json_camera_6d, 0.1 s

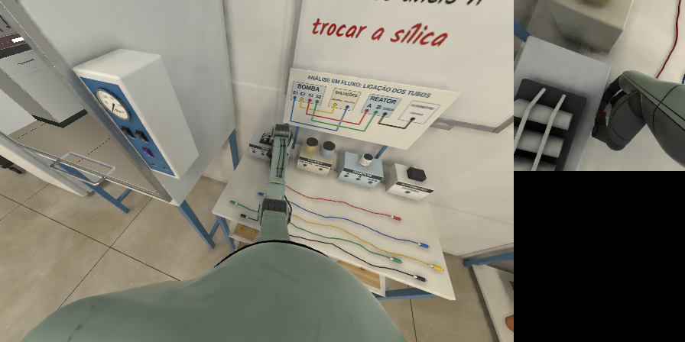R 80 -65 969, -49 9 87, 63 73 28, 0, tips 20 42 128, 26 67 131, 8 54 75, -14 52 67. Base. Camera 756, 0 -62 -79
{"arm": {"position": [0.080, -0.065, 0.969], "rotation": [0.603, -0.682, 0.413, 0.626, 0.726, 0.283], "gripper": 0.000, "thumb": [0.020, 0.042, 0.128], "index": [0.026, 0.067, 0.131], "middle": [0.008, 0.054, 0.075], "ring": [-0.014, 0.052, 0.067]}, "base": [0.000, 0.000, 0.000]}

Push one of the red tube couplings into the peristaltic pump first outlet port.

{"arm": {"position": [0.082, -0.072, 0.973], "rotation": [0.618, -0.683, 0.388, 0.625, 0.727, 0.284], "gripper": 0.000, "thumb": [0.028, 0.068, 0.112], "index": [0.031, 0.043, 0.114], "middle": [0.008, 0.054, 0.075], "ring": [-0.014, 0.052, 0.067]}, "base": [0.000, 0.000, 0.000]}
